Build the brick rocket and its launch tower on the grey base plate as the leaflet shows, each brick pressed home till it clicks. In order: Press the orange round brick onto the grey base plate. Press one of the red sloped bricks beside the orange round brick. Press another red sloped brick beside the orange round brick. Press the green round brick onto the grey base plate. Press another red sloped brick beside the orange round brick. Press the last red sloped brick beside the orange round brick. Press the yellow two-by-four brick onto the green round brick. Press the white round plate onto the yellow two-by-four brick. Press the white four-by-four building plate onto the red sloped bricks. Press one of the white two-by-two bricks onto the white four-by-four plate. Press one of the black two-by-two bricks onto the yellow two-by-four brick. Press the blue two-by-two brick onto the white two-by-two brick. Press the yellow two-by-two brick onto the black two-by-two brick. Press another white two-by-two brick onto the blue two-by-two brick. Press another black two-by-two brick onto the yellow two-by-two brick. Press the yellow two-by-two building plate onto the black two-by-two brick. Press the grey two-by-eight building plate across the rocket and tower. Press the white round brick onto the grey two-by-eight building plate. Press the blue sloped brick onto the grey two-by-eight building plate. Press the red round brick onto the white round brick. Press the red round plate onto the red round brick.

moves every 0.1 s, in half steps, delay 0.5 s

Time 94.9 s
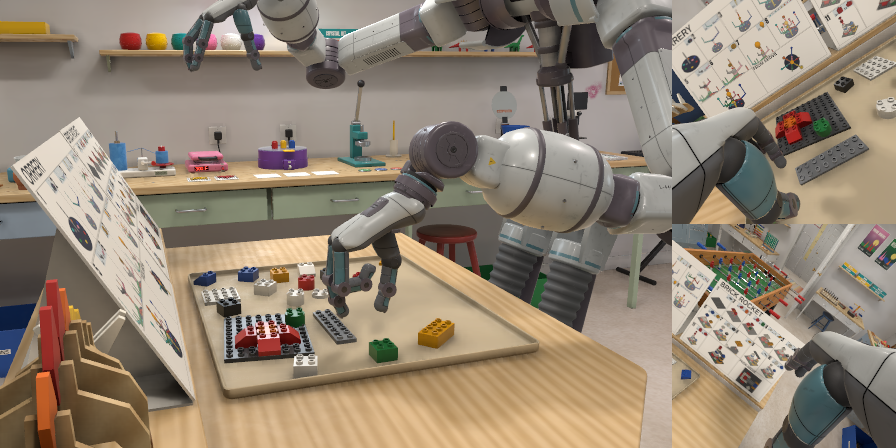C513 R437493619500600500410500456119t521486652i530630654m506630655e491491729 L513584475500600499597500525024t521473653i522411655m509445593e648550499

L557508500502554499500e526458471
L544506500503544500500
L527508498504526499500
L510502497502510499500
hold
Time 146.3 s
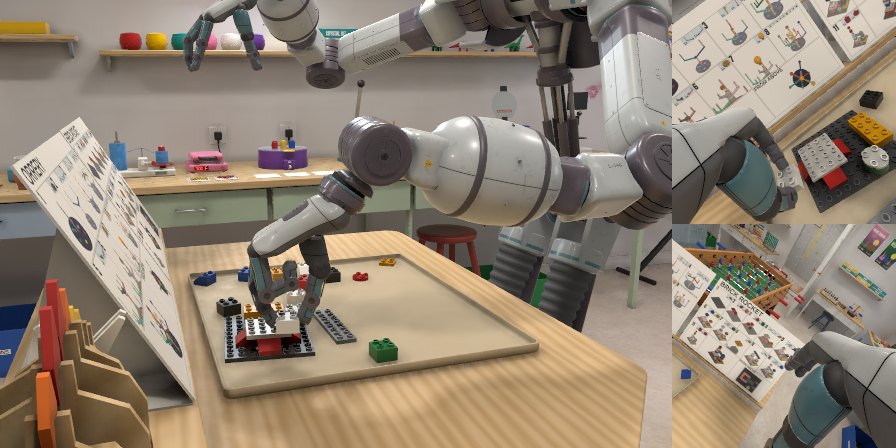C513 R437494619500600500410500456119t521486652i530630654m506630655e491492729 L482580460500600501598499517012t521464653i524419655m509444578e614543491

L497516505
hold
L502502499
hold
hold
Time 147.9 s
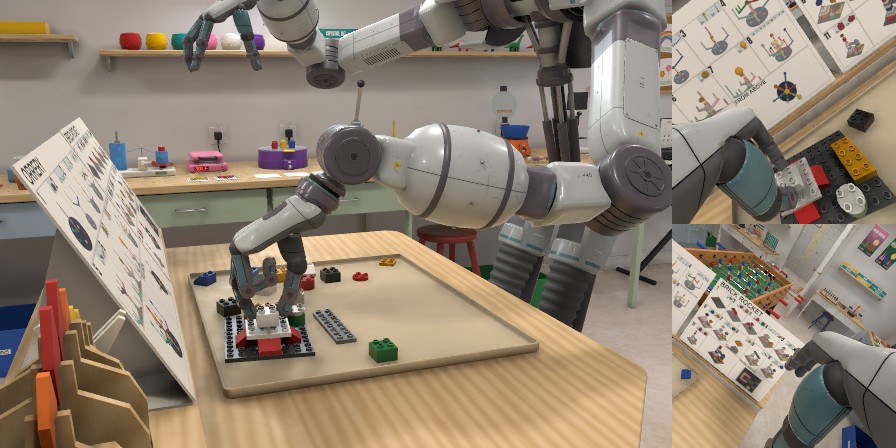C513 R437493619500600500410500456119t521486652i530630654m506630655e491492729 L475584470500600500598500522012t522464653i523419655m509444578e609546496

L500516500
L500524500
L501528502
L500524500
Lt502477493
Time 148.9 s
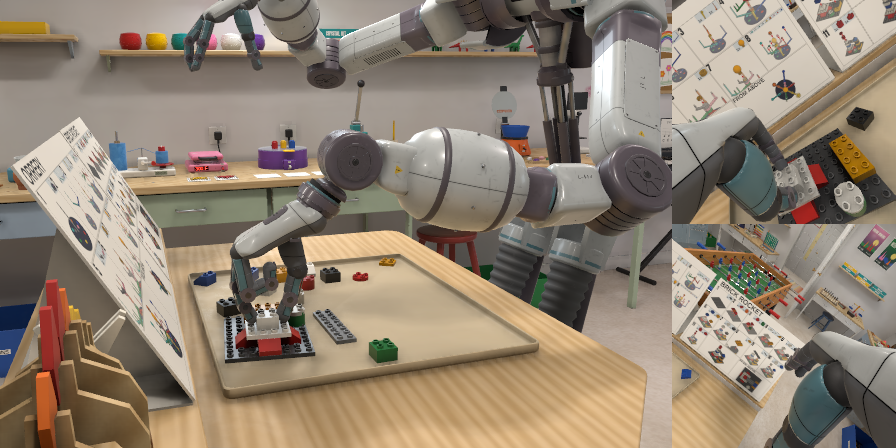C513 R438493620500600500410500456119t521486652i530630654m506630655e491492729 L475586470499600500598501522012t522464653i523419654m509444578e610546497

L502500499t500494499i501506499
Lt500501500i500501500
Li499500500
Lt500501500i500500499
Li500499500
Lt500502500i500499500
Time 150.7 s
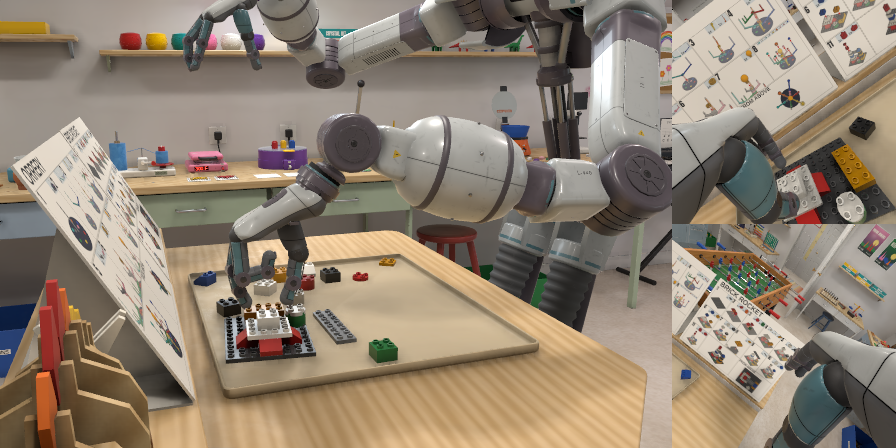C513 R437493619500600500410500456119t521486652i530630654m506630655e491491729 L474578473499600500597501525023t521472653i522412655m509446588e607547498

L462520565498478501500
L469520557497482500500
L476516546499486498500
L480510535500490500500
L488506520500494500500
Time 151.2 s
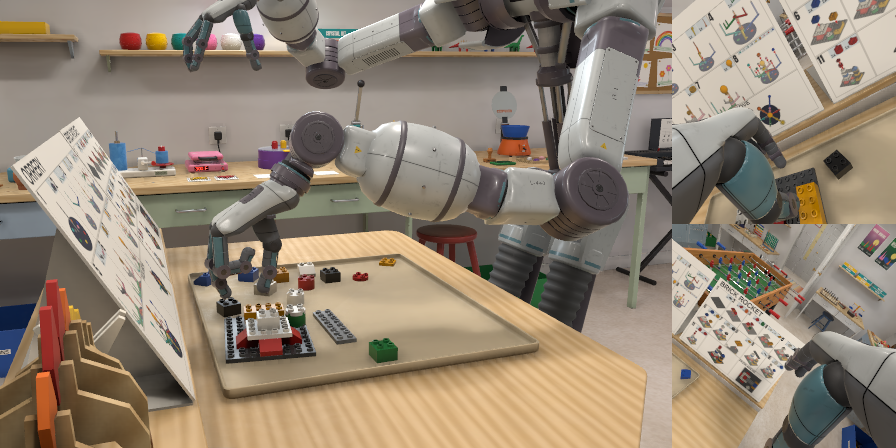C513 R437493619500600500410500456119t521486652i530630654m506630655e491491729 L462583493501600501589499546023t521472653i522412655m509446592e594553513

hold
hold
L502502499
hold
hold
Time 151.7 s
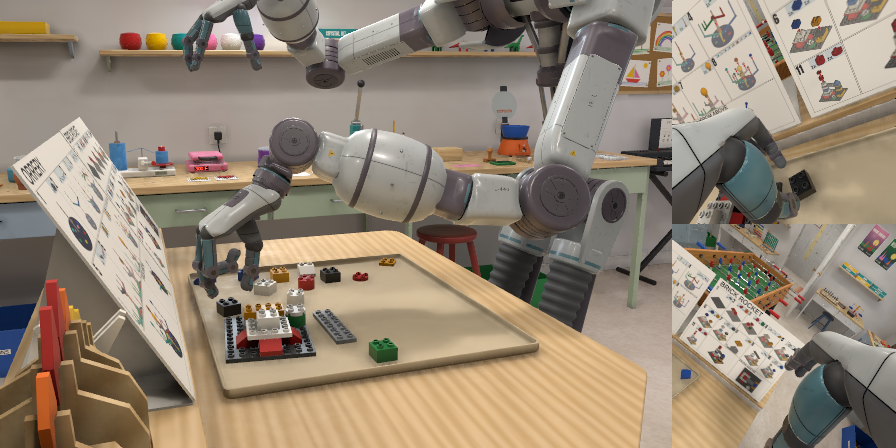C513 R437493619500600500410500456119t521486652i530630654m506630655e491492729 L455587505500600500582499557024t521472653i522412655m509446592e587556523

L501510502
L501520502
L501526502
L500524500
L500522500
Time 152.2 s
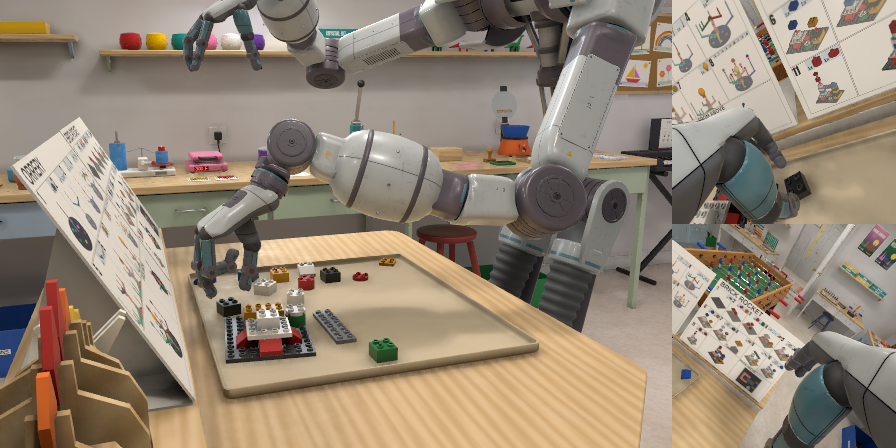C513 R437493619500600500410500456119t521486652i530630654m506630655e491492729 L455587505501600500582499558024t521472653i522412655m509446592e587556523

L500518500
L500510500
hold
hold
Lt500499500i500502500
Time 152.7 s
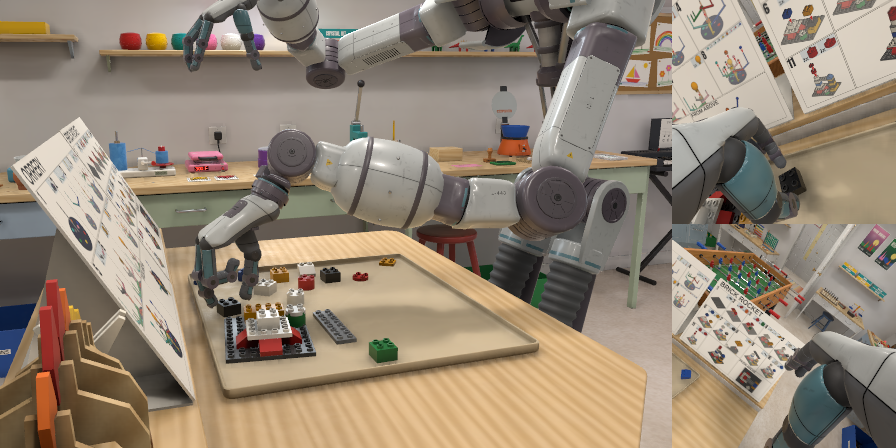C513 R437493619500600500410500456119t521486652i530630654m506630655e491492729 L455593505501600500582499558024t521472653i522412655m509446592e588557524

Lt500496500i500505500
hold
Lt500496500i501505500
Lt500497500i501505500
Lt500497500i501505500
Li500504499
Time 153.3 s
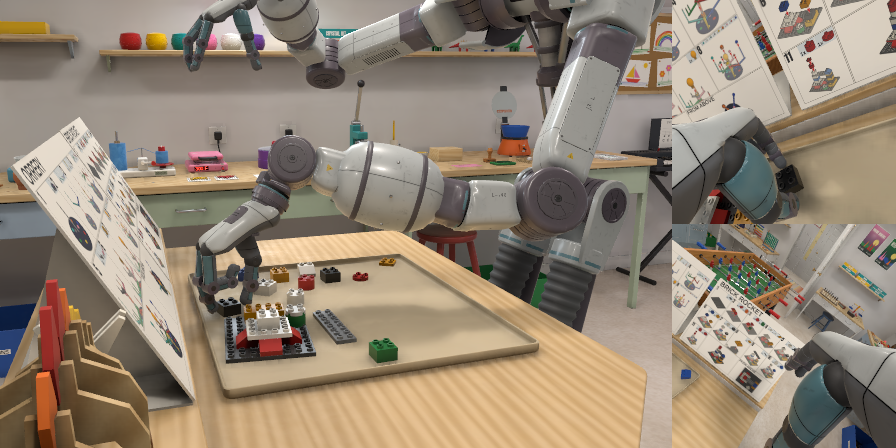C513 R437493619500600500410500456119t521486652i530630654m506630655e491492729 L455594505501600500582499558021t521471653i522414655m509446592e589557524

Lt501488497i502512496m500500498
Lt502479494i503520493m500501496
Lt502476493i503522493
Lt502476493i503522493m500500496
Lm500500496
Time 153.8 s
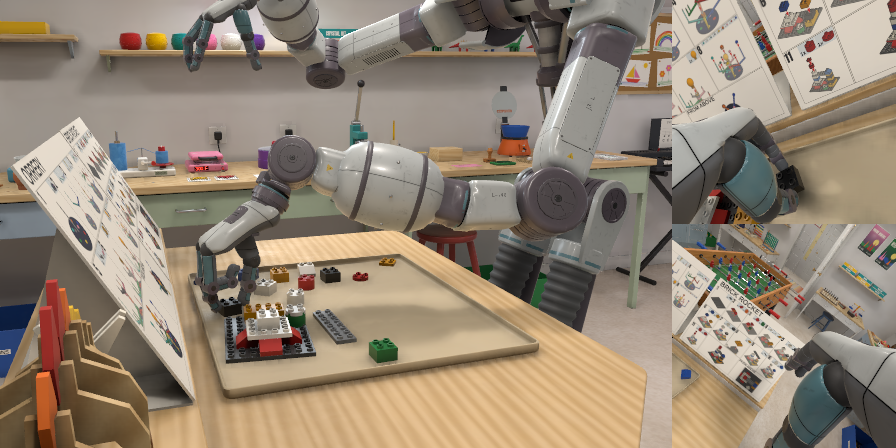C513 R437493619500600500410500456119t521486652i530630654m506630655e491492729 L455594505501600500582499558015t522468653i523419655m509446592e589557524

Lm500500496
Lm500500496
hold
Lm500500496
L500494500
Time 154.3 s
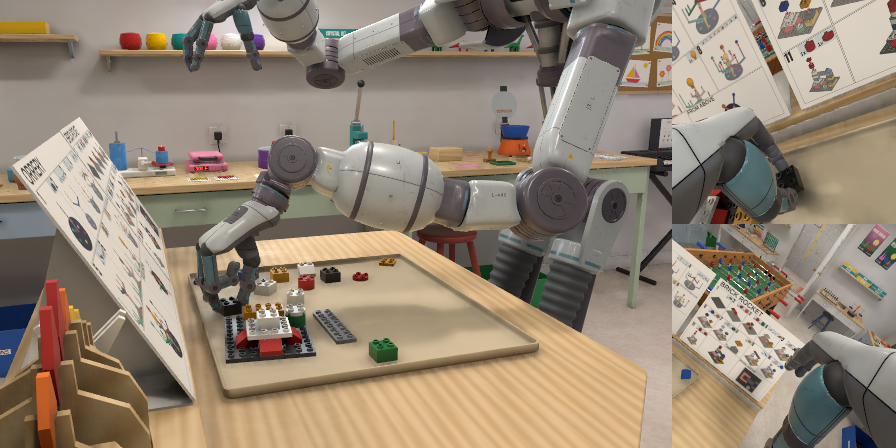C513 R437493619500600500410500456119t521486652i530630654m506630655e491492729 L455594505501600500582499558013t521466653i523420654m509446586e589557524

L500484500
L505470496500504500500t503477493m500498498
L512462490500510500500
L528458480500518500500
L543458470500528500500
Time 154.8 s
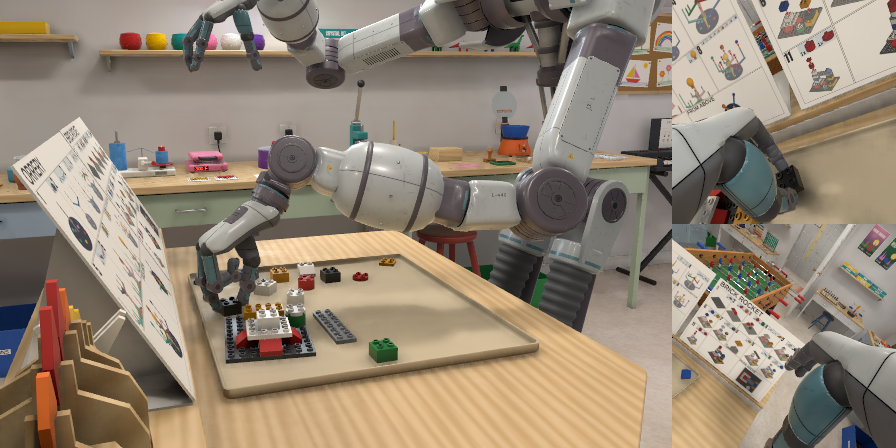C513 R437493619500600500410500456119t521486652i530630654m506630655e491492729 L455594505501600500582499558013t521466653i523420654m509446581e589557524

L550466464502534499500e554482430
L551476461502536499500
L545490463502532499500
L536506471503526500500
L523516481503518500500
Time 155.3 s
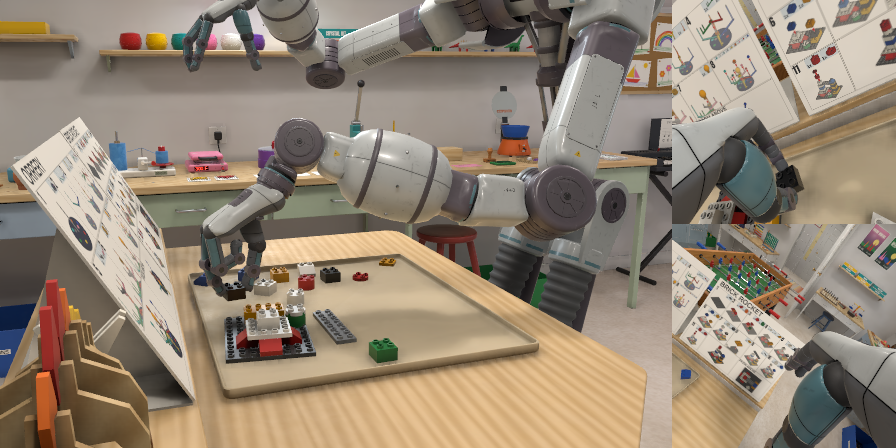C513 R437494619500600500410500456119t521486652i530630654m506630655e491492729 L460585502500600500588500547013t521466653i523420654m509444579e593555518

L514522491502510499500
L506518498
hold
hold
hold
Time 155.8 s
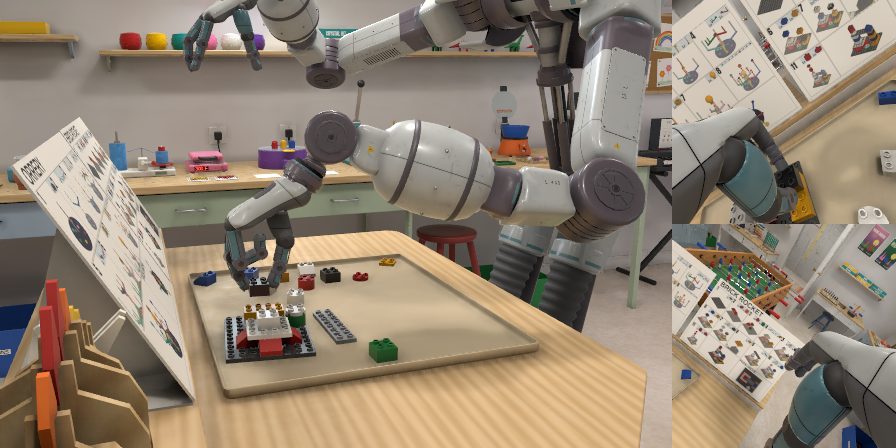C513 R437493619500600500410500456119t521486652i530630654m506630655e491492729 L470583494500600500597500524013t521466653i523420654m509444579e605552505

L499502498
L500504497
L500506497
L502506499
L500506500
hold
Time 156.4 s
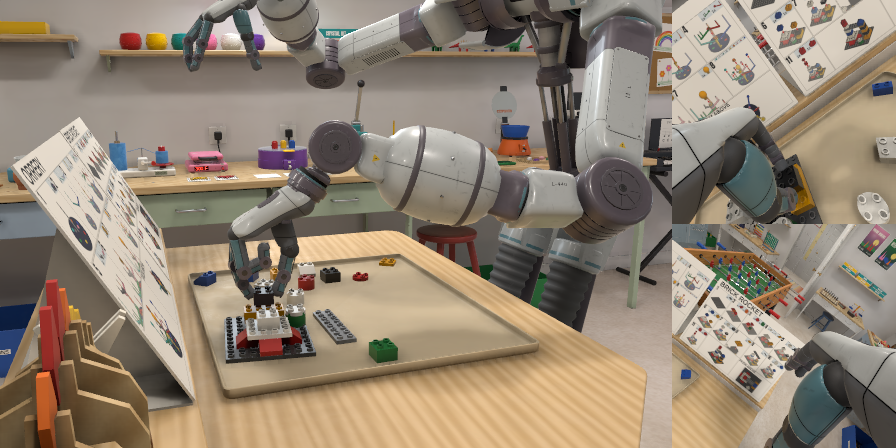C513 R437493619500600500410500456119t521486652i530630654m506630655e491492729 L471585494501600500597499523013t521466653i523420654m509444579e606552505

L500504500
hold
L500504500
L500504500
L500510500
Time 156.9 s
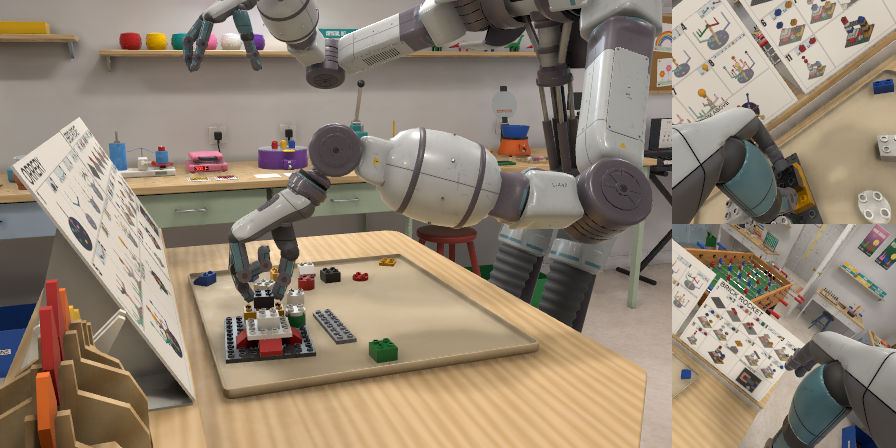C513 R437493619500600500410500456119t521486652i530630654m506630655e491492729 L471586493501600500597499523013t521466653i523420654m509444579e606552505

L500516500
L500522500
L498526501
L498522501
L500522500500500500500
hold
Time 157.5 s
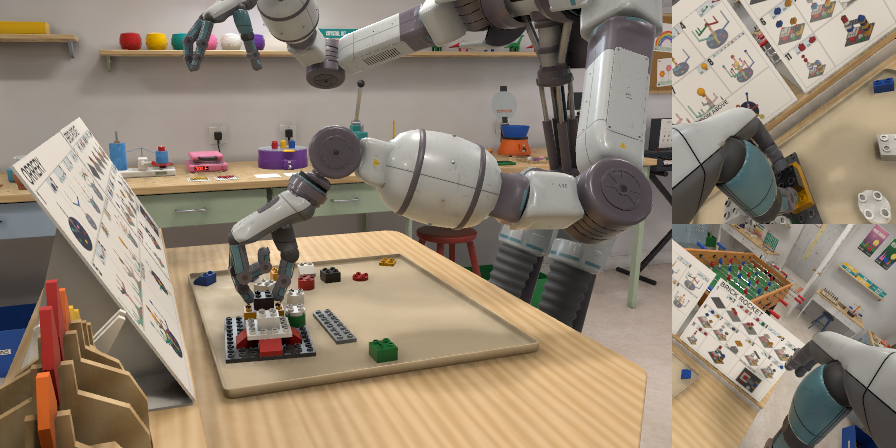C513 R437493619500600500410500456119t521486652i530630654m506630655e491491729 L471587493501600500597499523013t521466653i523420654m509444579e606552505

hold
hold
L500510500
L501500502500500500500t502483496i503517495
L500500500t501494499i501506499
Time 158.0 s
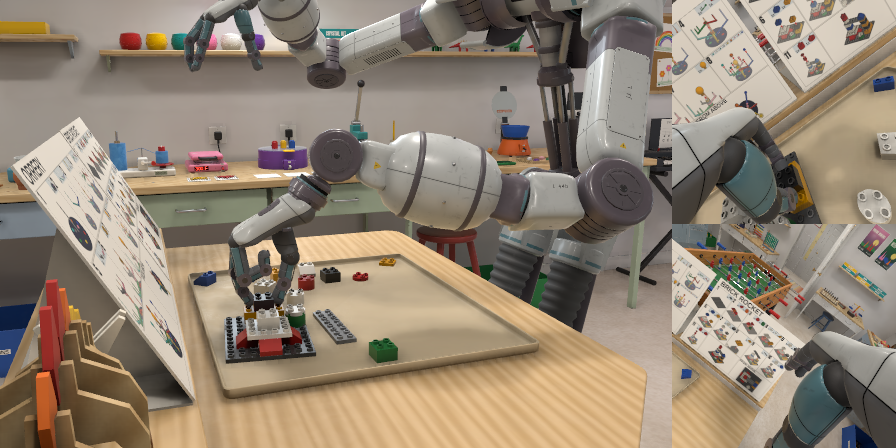C513 R438493619500600500410500456119t521486652i530630654m506630655e491492729 L471588493500600500597500523013t521466652i523420654m509444579e606552506

Lt500501500i500501500
Li500499500
Lt500500499
Lt500500499i500499500
Lt500501500
hold
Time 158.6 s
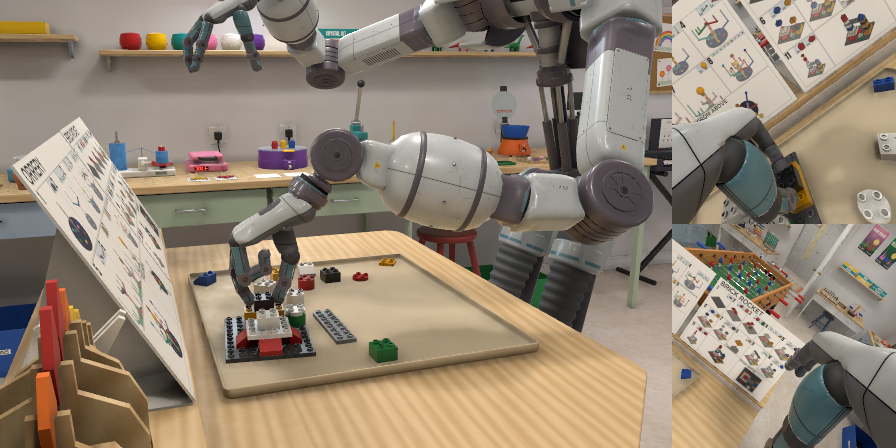C513 R437494619500600500410500456119t521486652i530630654m506630655e491492729 L471587493500600500597500523015t522467653i523420655m509444579e607552505

L501498502t500502500i499499499
L501488502t500503500i499495499m500501503
L501478502i499495500m500500507
L498466507500502500500t500502501i499496501m500500507
L495466522500504500500m500500508
L488478546500510500500i500499500m500501506
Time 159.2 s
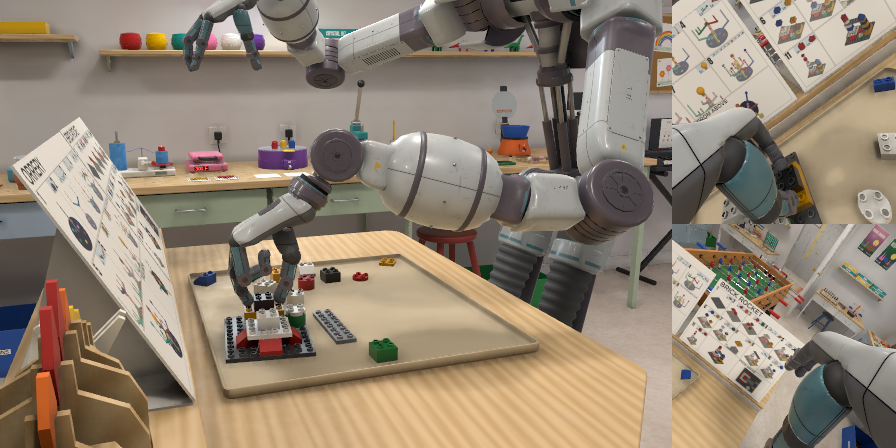C513 R437493619500600500410500456119t521486652i530630654m506630655e491492729 L471587493500600500597500523018t521469652i523417654m509444579e607552505

L485498570500516500500m500500503
L478508590502520499500m499500502
L474510601502520499500m499500502
L473512605500522500500m500500502
L474514610500524500500m500500502
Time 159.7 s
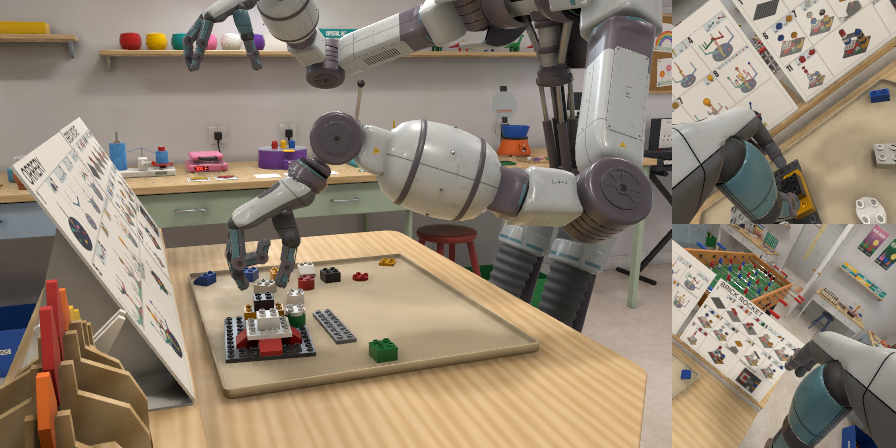C513 R437493619500600500410500456119t521486652i530630654m506630655e491491729 L470580498500600500598500520024t521473653i522412655m509445589e605551505

L474512604500524500500
L476512597502520499500
L479512585502518499500
L483512576500516500500
L484510565501514502500
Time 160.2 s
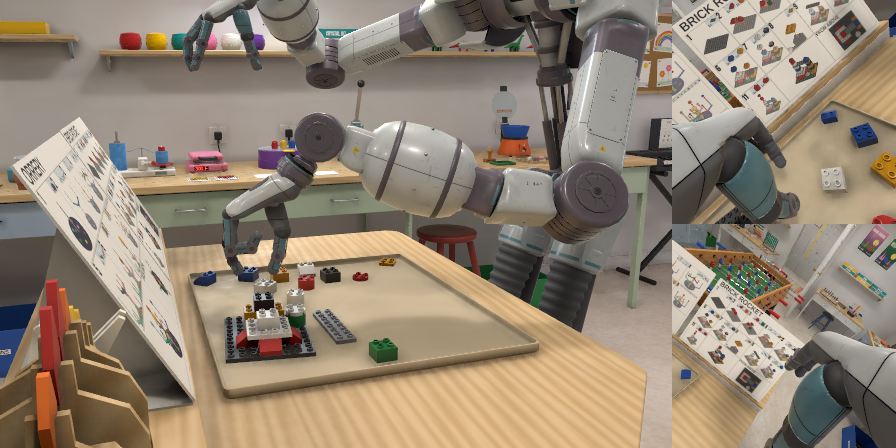C513 R437493619500600500410500456119t521486652i530630654m506630655e491492729 L464583523500600500600500501024t521473653i522411655m509445592e598554512

L486510558501512502500
L488508546500510500500
L490506539500510500500
L494504521
hold
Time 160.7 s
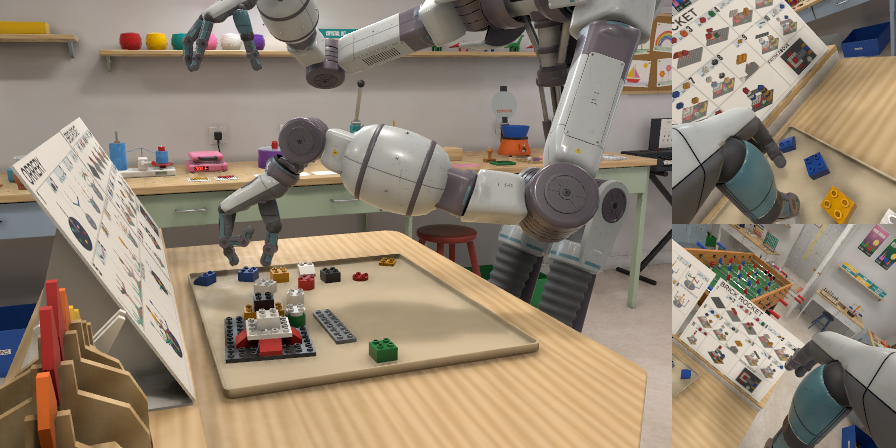C513 R437493619500600500410500456119t521486652i530630654m506630655e491492729 L458586544501600500599499486024t521473653i522411655m508445593e591555519

hold
hold
L502510499
L501520502
L501528502
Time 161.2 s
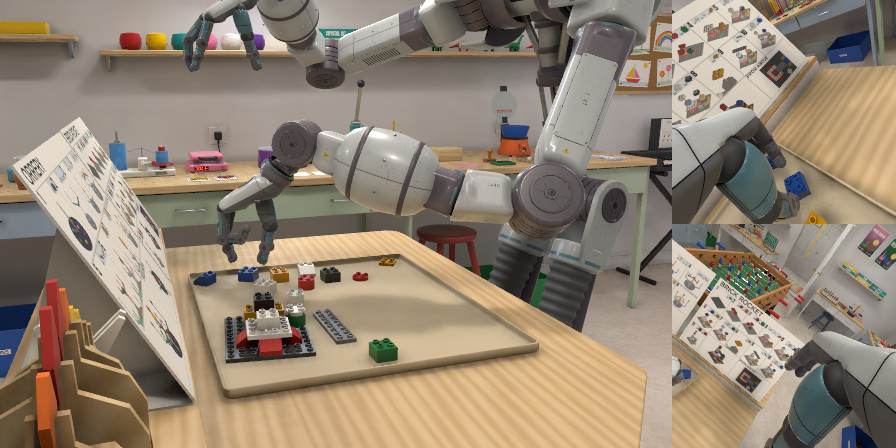C513 R437493619500600500410500456119t521486652i530630654m506630655e491492729 L456588552501600500598500479024t521473653i522411655m508445593e588555522

L500526500
L499522498
L500516500
L501510502
hold
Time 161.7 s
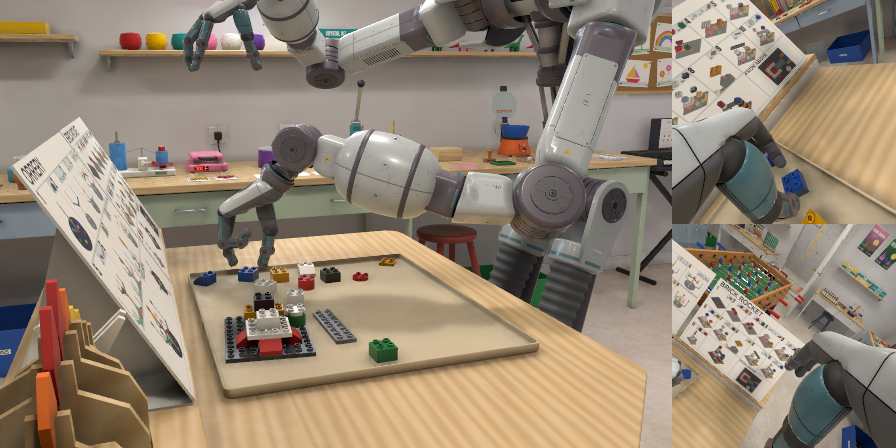C513 R437493619500600500410500456119t521486652i530630654m506630655e491492729 L456591552501600500598499480024t521473653i522411655m508445593e588556523

hold
Lt500498500i500501500
Lt500495500i500504500
Lt500495500
Lt500495500i500504500
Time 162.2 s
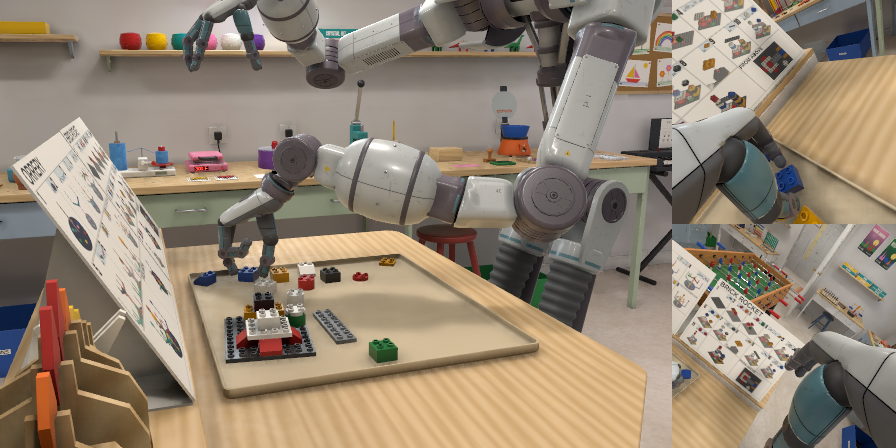C513 R437493619500600500410500456119t521486652i530630654m506630655e491492729 L456594552500600500598500480024t521472653i522411655m508445593e589557523

Lt500496500i500504500
Lt500496500i501504500
Lt500501500i500501500
Lt501492498i501508498m500500498
Lt501483495i502517495m500501496
Lt502476492i503523493
Lm500500496
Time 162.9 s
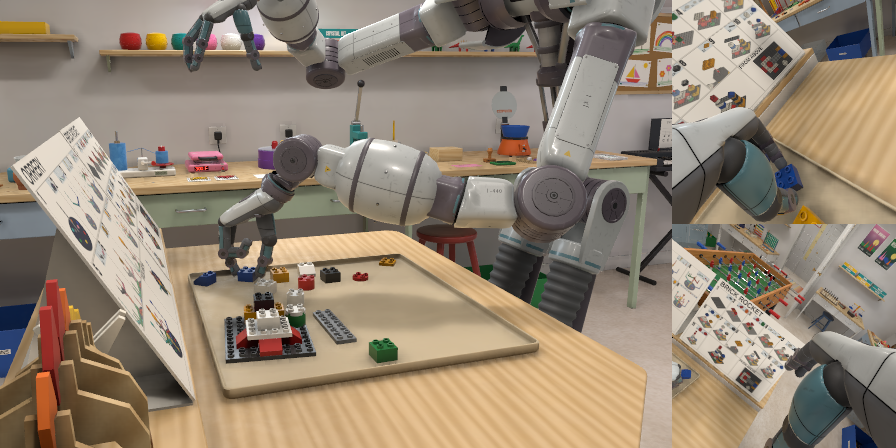C513 R437493619500600500410500456119t521486652i530630654m506630655e491492729 L456594552500600500598500480015t521466653i523416655m508445593e589557523

Li504523493m500500496
Lm500500496
Lm500500496
hold
Lm500500496
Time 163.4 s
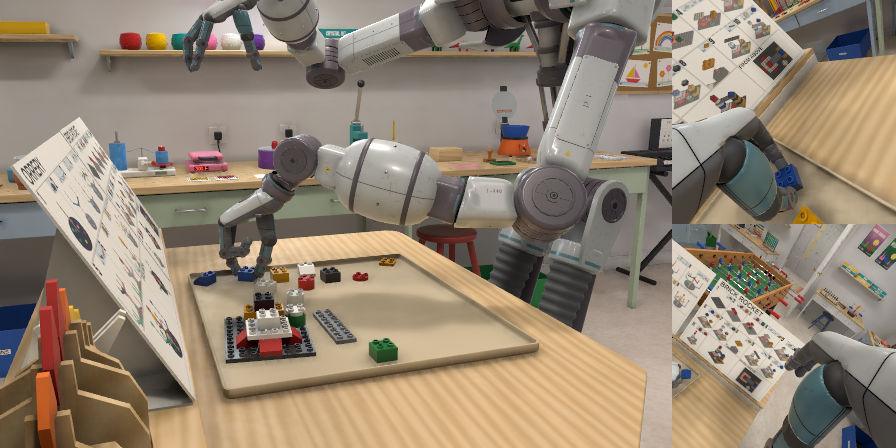C513 R437493619500600500410500456119t521486652i530630654m506630655e491492729 L456594552500600500598500480011t521463653i523418654m508446589e589557523

L500494500
L502482499t503478494m500499497
L504470489500498500500
L507464474500496500500
L512466451500492500500
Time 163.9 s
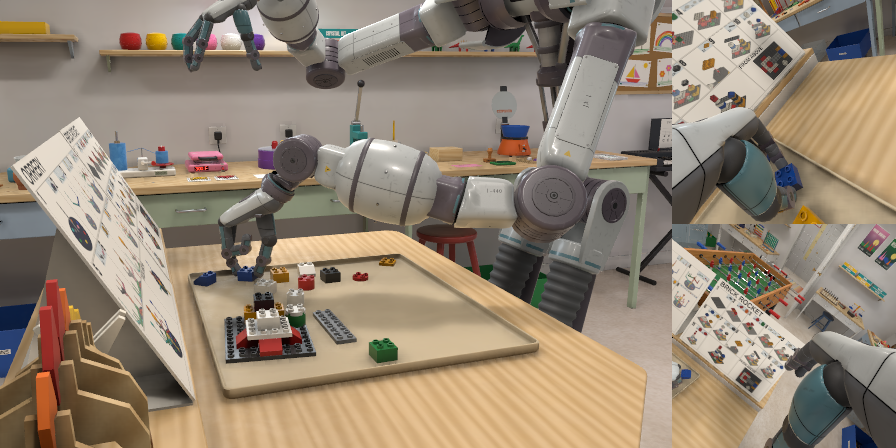C513 R437493619500600500410500456119t521486652i530630654m506630655e491492729 L456594552500600500598500480011t521463652i524418654m509446583e589557523

L515470430500490500500
L520476411502486499500
L524474397500484500500
L525476386500482500500
L529476381500480500500
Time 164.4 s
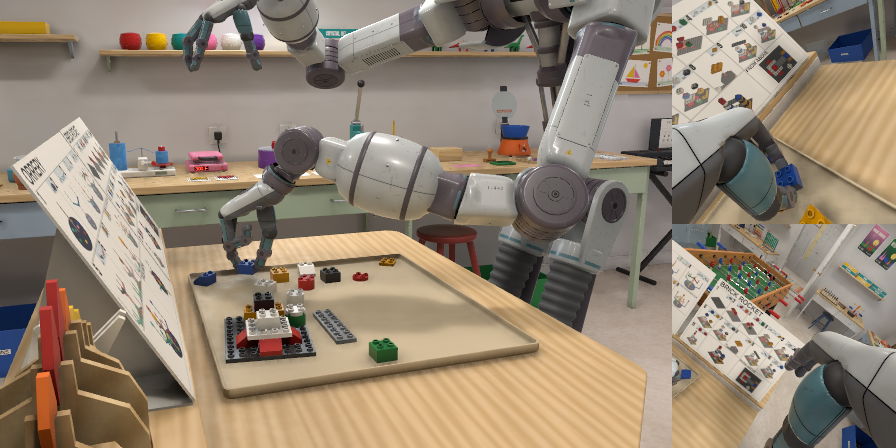C513 R437493619500600500410500456119t521486652i530630654m506630655e491492729 L457588549500600500598500481012t521463653i524418654m509445580e590555520

L529478378500480500500
L529478378500480500500
L528482379499482498500
L526484383499482498500
L525488392500482500500
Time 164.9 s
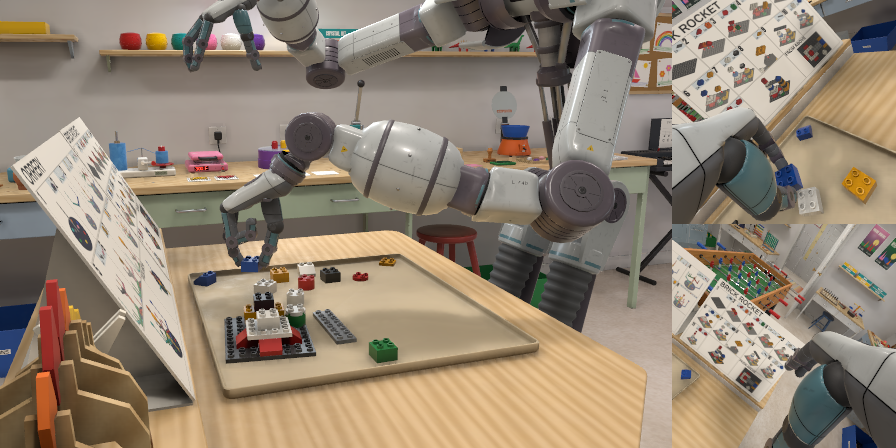C513 R437493619500600500410500456119t521486652i530630654m506630655e491492729 L463582524500600501600500495012t521463653i524418654m509445580e598552510

L522492401500484500500
L520494414499486498500
L517494424497488500500
L516502438498490501500
L514510447500492500500t504478493m500499499
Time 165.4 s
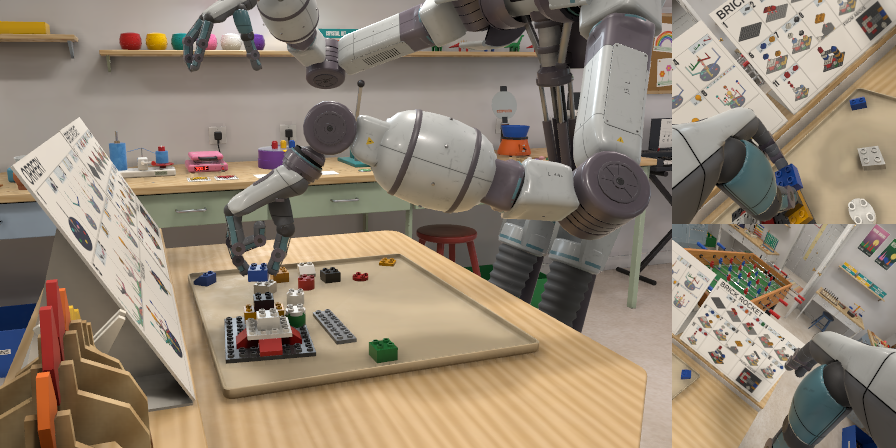C513 R437493619500600500410500456119t521486652i530630654m506630655e491492729 L470576494500600500599500511012t521463653i524418654m509445580e605548500

L508514465500494500500
L503518479
L502518493
hold
hold
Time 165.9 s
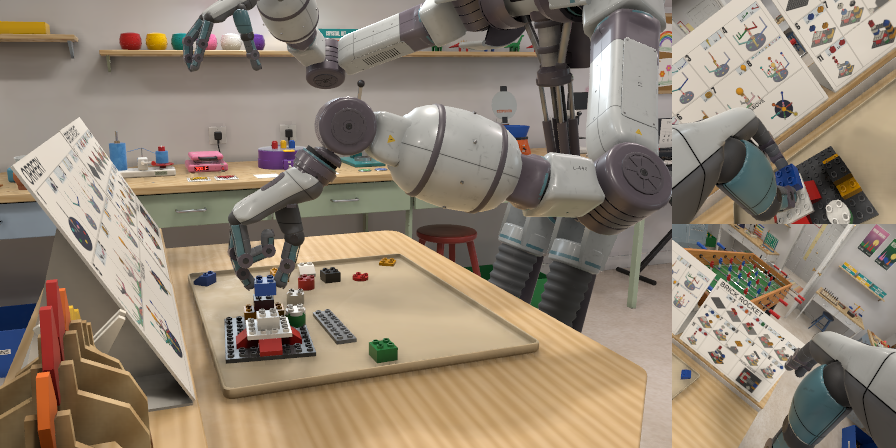C513 R437493619500600500410500456119t521486652i530630654m506630655e491492729 L475575474500600500598500522012t521463653i524418654m509445580e609545495

hold
L499502498
L499504498498502501500
L497504500
L500504500500502500500
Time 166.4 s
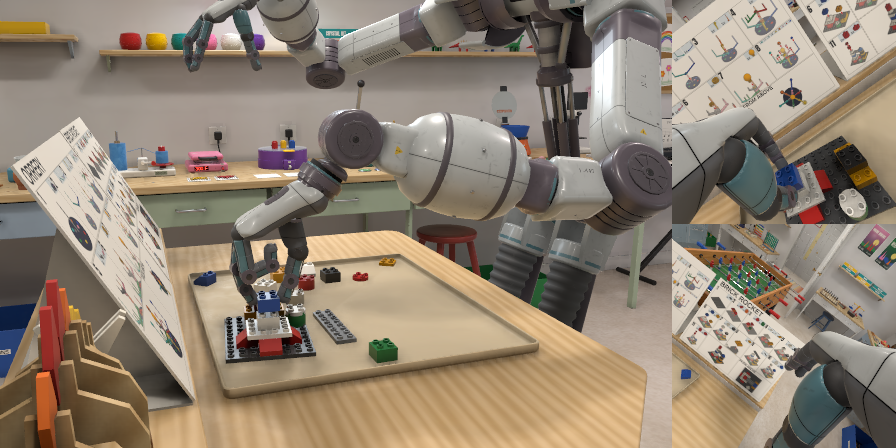C513 R437493619500600500410500456119t521486652i530630654m506630655e491492729 L476579470500600500597500524012t522464653i524418654m508444579e610545495

L500504500
hold
L500504500
hold
L501504502
